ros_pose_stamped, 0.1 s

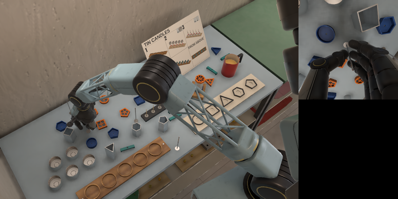R 745 458 78, 12 5 -99, 91 39 13, 0, tips 0 -11 176, 30 9 177, 0 12 178, -30 9 177. Base. Camera -69 531 1349, 52 -27 -81, -46 -89 0
pose: {position: {x: 0.7452, y: 0.4576, z: 0.0778}, orientation: {x: 0.549, y: 0.834, z: 0.054, w: 0.035}}
gripper: {position: 0.0004}
thumb: {thumb_x: 0.0000, thumb_y: -0.0113, thumb_z: 0.1761}
index: {index_x: 0.0303, index_y: 0.0088, index_z: 0.1774}
middle: {middle_x: 0.0000, middle_y: 0.0124, middle_z: 0.1784}
ring: {ring_x: -0.0303, ring_y: 0.0088, ring_z: 0.1774}
base: {forward: 0.0000, left: 0.0000, turn_left: 0.000}

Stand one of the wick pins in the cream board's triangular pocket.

pose: {position: {x: 0.7452, y: 0.4576, z: 0.0779}, orientation: {x: 0.549, y: 0.834, z: 0.054, w: 0.035}}
gripper: {position: 0.0000}
thumb: {thumb_x: 0.0000, thumb_y: -0.0068, thumb_z: 0.1744}
index: {index_x: 0.0303, index_y: 0.0068, index_z: 0.1770}
middle: {middle_x: 0.0000, middle_y: 0.0062, middle_z: 0.1766}
ring: {ring_x: -0.0303, ring_y: 0.0068, ring_z: 0.1770}
